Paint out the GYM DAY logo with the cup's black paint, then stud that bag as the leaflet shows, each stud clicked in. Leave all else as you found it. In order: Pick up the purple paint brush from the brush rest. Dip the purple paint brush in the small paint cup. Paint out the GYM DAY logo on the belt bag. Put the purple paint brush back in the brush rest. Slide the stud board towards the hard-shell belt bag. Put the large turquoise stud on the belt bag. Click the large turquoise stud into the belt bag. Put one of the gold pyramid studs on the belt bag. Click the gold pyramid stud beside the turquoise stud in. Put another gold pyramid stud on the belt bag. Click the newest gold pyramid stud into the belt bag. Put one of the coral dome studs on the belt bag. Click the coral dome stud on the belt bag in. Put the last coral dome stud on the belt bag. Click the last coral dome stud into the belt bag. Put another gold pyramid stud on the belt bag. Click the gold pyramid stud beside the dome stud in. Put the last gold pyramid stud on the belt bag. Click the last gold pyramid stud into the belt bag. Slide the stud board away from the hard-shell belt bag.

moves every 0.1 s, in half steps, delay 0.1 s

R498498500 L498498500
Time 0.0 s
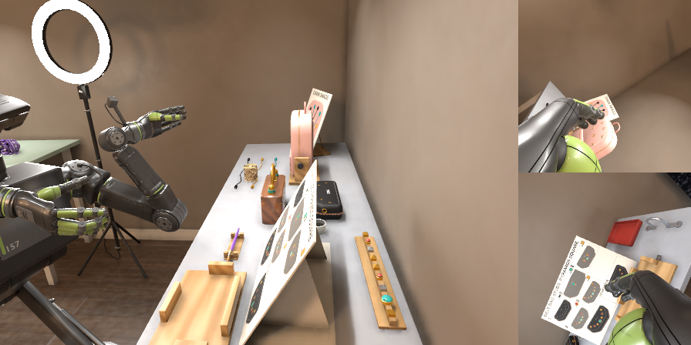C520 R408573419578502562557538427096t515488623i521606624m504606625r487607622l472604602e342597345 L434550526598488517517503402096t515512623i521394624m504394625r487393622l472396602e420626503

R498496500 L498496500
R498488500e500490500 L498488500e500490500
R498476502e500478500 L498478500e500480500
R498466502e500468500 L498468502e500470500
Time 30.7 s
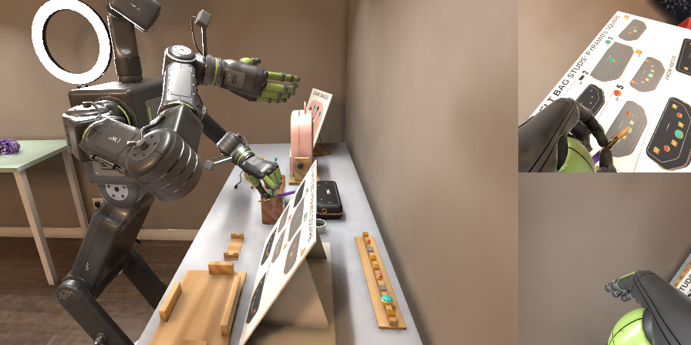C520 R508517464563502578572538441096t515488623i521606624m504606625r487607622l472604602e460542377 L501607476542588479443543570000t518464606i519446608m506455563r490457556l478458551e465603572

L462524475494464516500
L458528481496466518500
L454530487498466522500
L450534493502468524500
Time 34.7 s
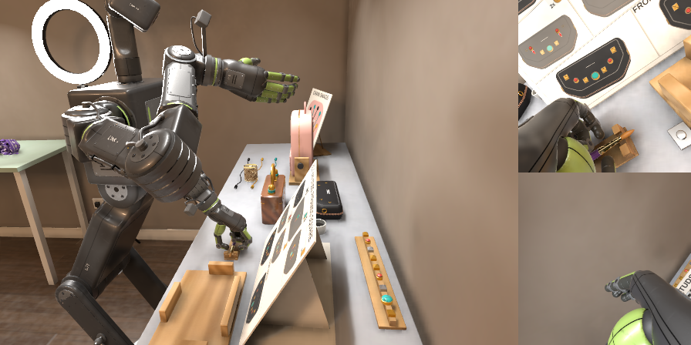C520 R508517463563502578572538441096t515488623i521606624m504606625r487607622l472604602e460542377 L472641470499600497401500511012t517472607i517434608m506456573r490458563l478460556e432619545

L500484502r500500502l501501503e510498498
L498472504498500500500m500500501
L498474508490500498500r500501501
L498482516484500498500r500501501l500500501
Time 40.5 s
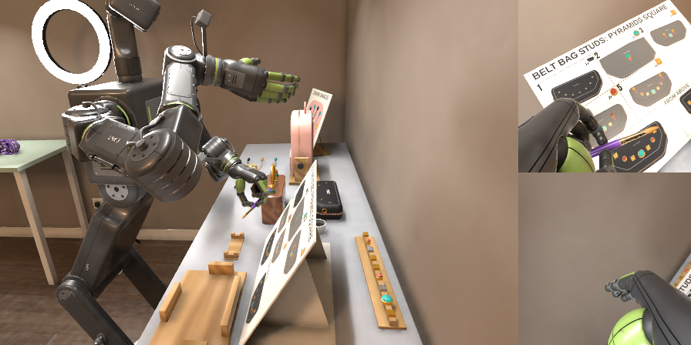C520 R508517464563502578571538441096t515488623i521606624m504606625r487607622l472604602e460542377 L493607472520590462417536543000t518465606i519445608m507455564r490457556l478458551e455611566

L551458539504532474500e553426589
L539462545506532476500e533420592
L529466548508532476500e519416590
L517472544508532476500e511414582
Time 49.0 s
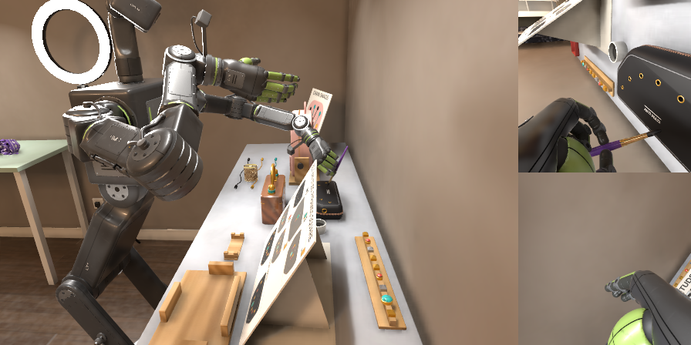C520 R508517464563502578572538441096t515488623i521606624m504606625r487607622l472604602e460542377 L561615541576563483530490595000t518465606i520446608m507455563r490457556l478458551e470561606

L506506496
hold
hold
hold
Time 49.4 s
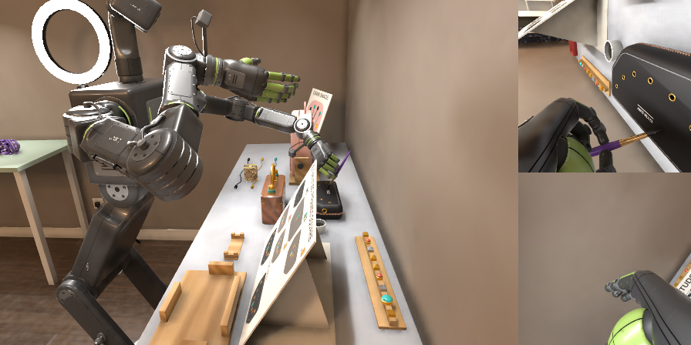C520 R508517464563502578571538441096t515488623i521606624m504606625r487607622l472604602e460542377 L562617541575564483530490595000t518465606i520446608m507455563r490457556l478458551e471562605

hold
hold
hold
L496496484
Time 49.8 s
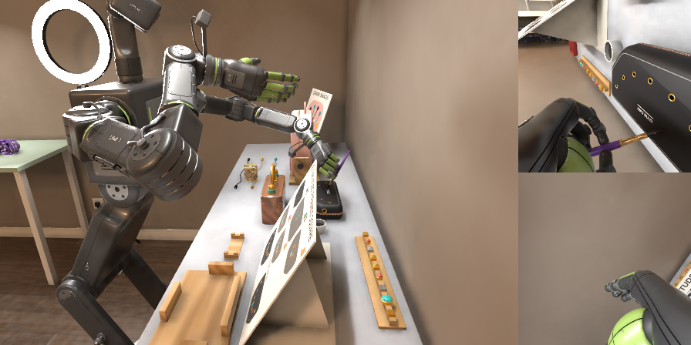C520 R508517464563502578572538441096t515488623i521606624m504606625r487607622l472604602e460542377 L562616541575564483530490595000t518465606i520446608m507455563r490457556l478458551e471562605

L494496470
L494496464
L494496464
L494498464
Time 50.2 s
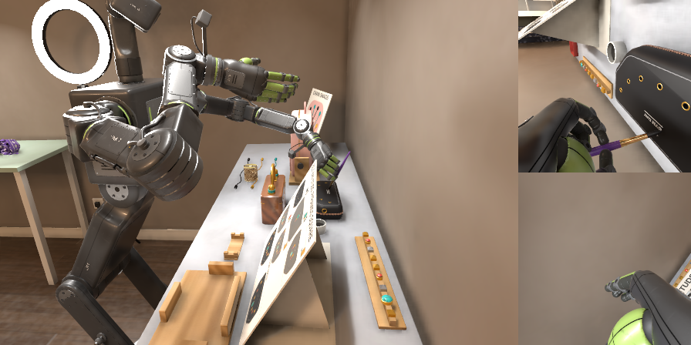C520 R508517464563502578572538441096t515488623i521606624m504606625r487607622l472604602e460542377 L561616535575564483530490595000t518465606i520446608m507455563r490457556l478458551e473563603

L494498466e512496492
L494498466
L496494468
L496492476
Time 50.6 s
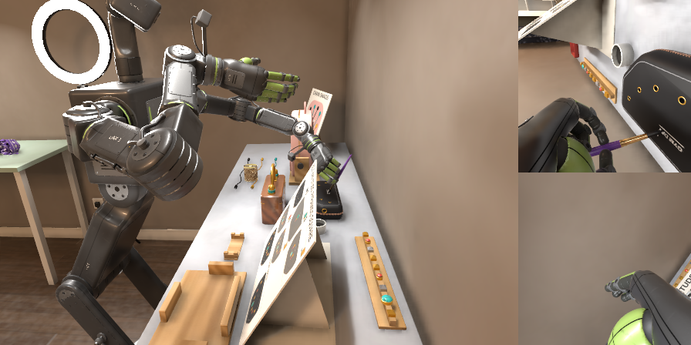C520 R508517464563502578572538441096t515488623i521606624m504606625r487607622l472604602e460542377 L560616528575564483530490595000t518465606i520446608m507455563r490457556l478458551e476562601

L496486492t503493497i500507496
L498486524
L503490552
L505498564
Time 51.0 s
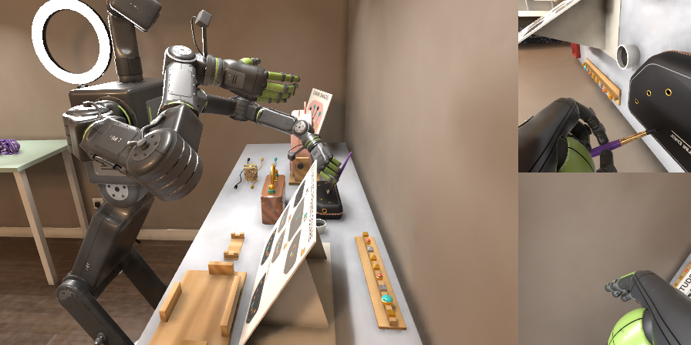C520 R508517464563502578572538441096t515488623i521606624m504606625r487607622l472604602e460542377 L561614530575564483530490595000t519465607i520446608m507455563r490457556l478458551e474561603

L505502558
L502506528
L498508496
L496504474
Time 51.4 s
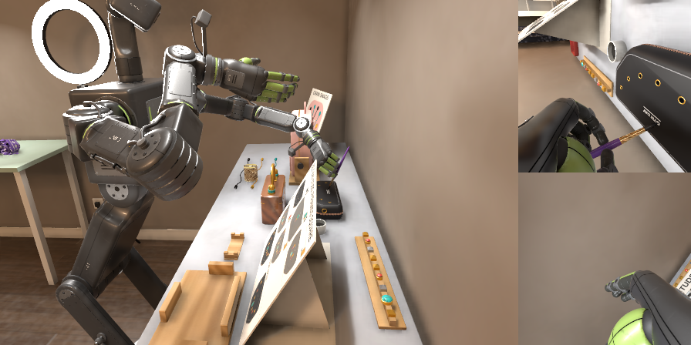C520 R508517464563502578572538441096t515488623i521606624m504606625r487607622l472604602e460542377 L562616539575564483530490595000t519465607i520446608m507455563r490457556l478458551e472562604

L494500464
L493498462
L493498462e514494492
L494496464
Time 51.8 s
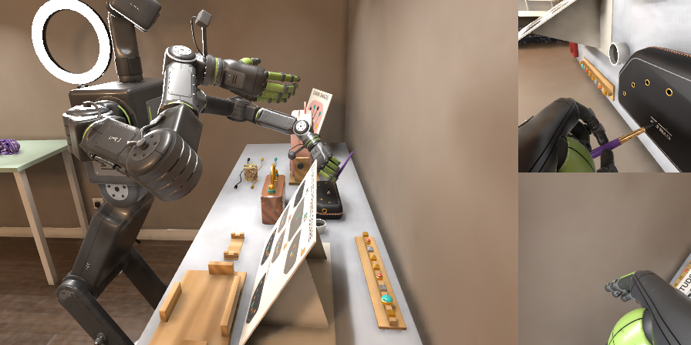C520 R508517464563502578571538441096t515488623i521606624m504606625r487607622l472604602e460542377 L561616532575564483530490595000t519465607i520446608m507455563r490457556l478458551e474562603

L494496466
L496492476
L496486490
L498486522
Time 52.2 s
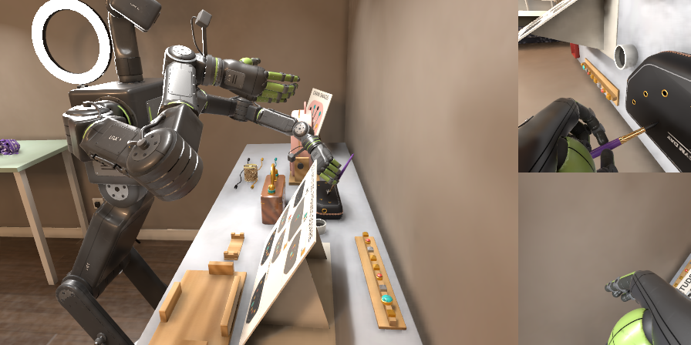C520 R508517464563502578571538441096t515488623i521606624m504606625r487607622l472604602e460542377 L560615526575564483530490595000t519465607i520446608m507455563r490457556l478458551e476562601

L503492552
L505498564
L505502558
L502504528
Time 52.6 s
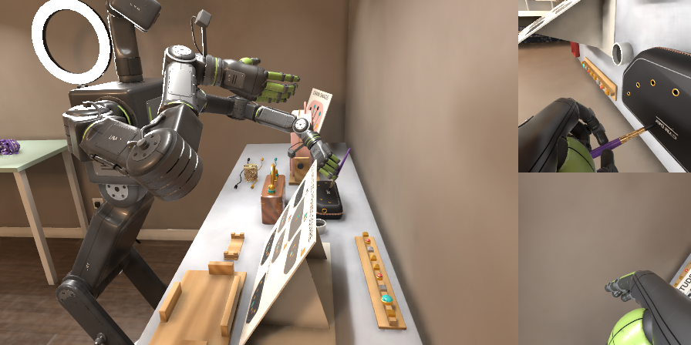C520 R508517464563502578572538441096t515488623i521606624m504606625r487607622l472604602e460542377 L561615536575564483530490595000t519465607i520446608m507455563r490457556l478458551e472561605

L498508496
L496506474
L494500466
L493496462
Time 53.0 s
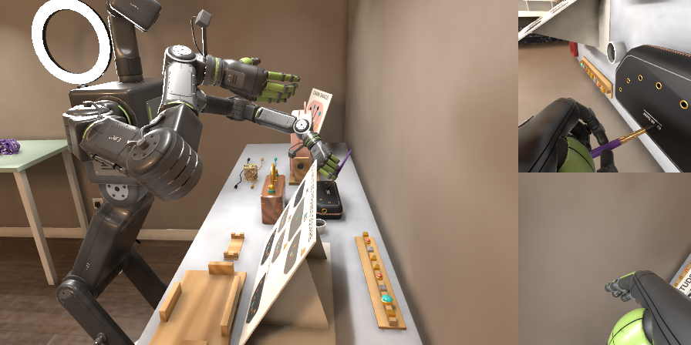C520 R508517464563502578572538441096t515488623i521606624m504606625r487607622l472604602e460542377 L561616536575564483530490595000t519465607i520446608m507455563r490457556l478458551e473562604

L493496462
L494498464
L494496466e514494492
L494492474t500493496
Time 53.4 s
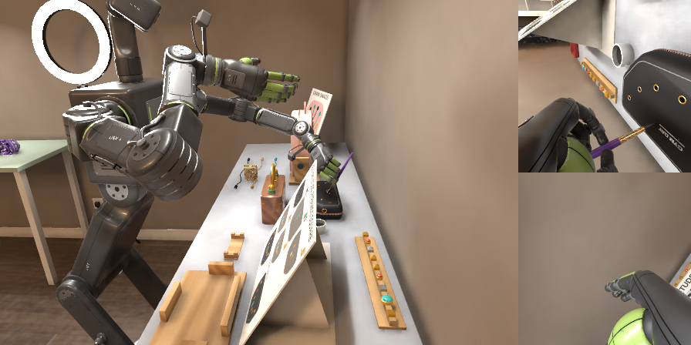C520 R508517464563502578572538441096t515488623i521606624m504606625r487607622l472604602e460542377 L560616528575564483530490595000t519465607i520446608m507455563r490457556l478458551e476562602

L498486490
L500486522
L503490554
L503498566
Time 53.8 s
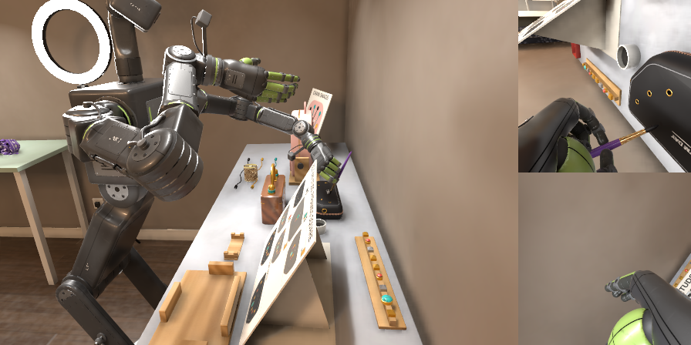C520 R508517464563502578572538441096t515488623i521606624m504606625r487607622l472604602e460542377 L561614529575564483530490595000t519465606i520446608m507455563r490457556l478458551e474561603

L503502558
L502506526
L500508496
L496504474
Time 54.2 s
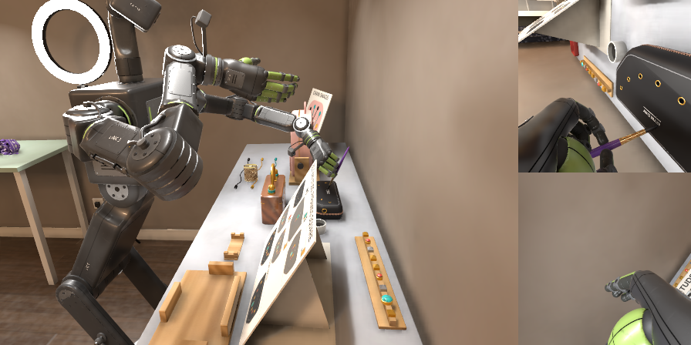C520 R508517464563502578572538441096t515488623i521606624m504606625r487607622l472604602e460542377 L562615539575564483530490595000t519465606i520446608m507455563r490457556l478458551e472561605

L494500466
L493498462
L493498462
L494496464
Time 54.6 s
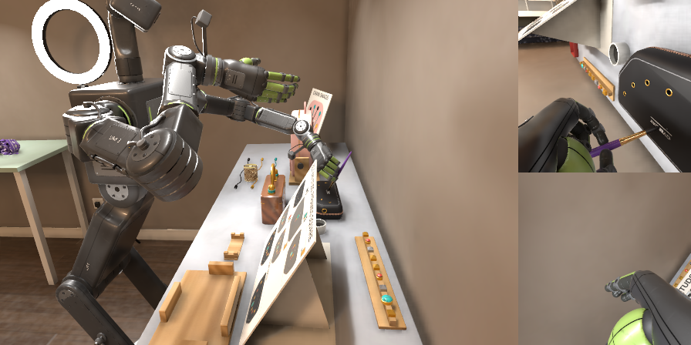C520 R508517464563502578571538441096t515488623i521606624m504606625r487607622l472604602e460542377 L561616532575564483530490595000t518465606i520446608m507455563r490457556l478458551e474563603

L494496466e516494490
L494492474
L496486490
L500486522
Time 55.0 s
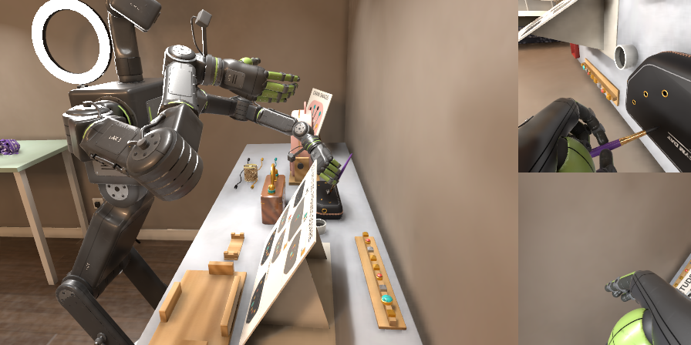C520 R508517464563502578572538441096t515488623i521606624m504606625r487607622l472604602e460542377 L560615526575564483530490595000t518465606i520446608m507455563r490457556l478458551e476561602

L505490554
L503498566
L503502558
L502506526
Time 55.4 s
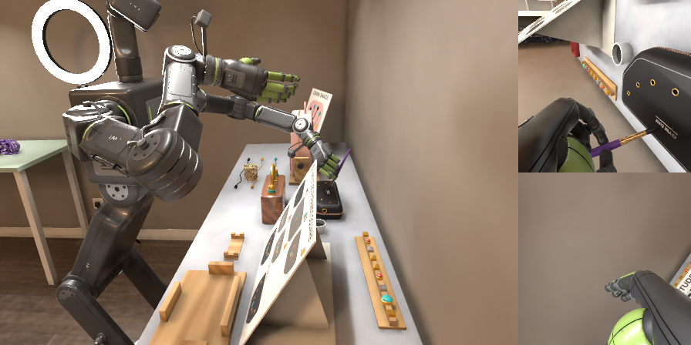C520 R508517464563502578572538441096t515488623i521606624m504606625r487607622l472604602e460542377 L561615537575564483530490595000t518465606i520446608m507455563r490457556l478458551e472561605

L500508496
L496504474
L494498466
L493496462
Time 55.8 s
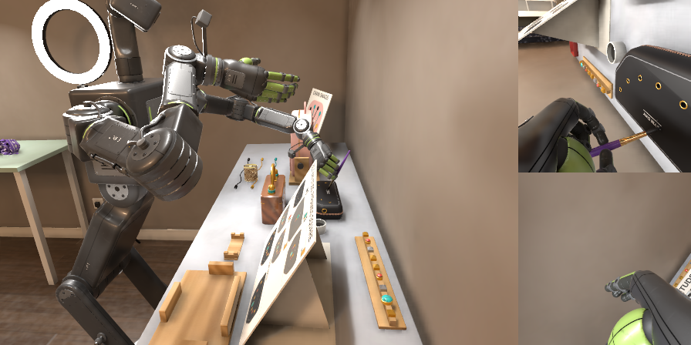C520 R508517464563502578571538441096t515488623i521606624m504606625r487607622l472604602e460542376 L561616536575564483530490595000t518465606i520446608m507455563r490457556l478458551e473562604

L493498462
L494498464
L494498466e514494492
L496496478e512494494
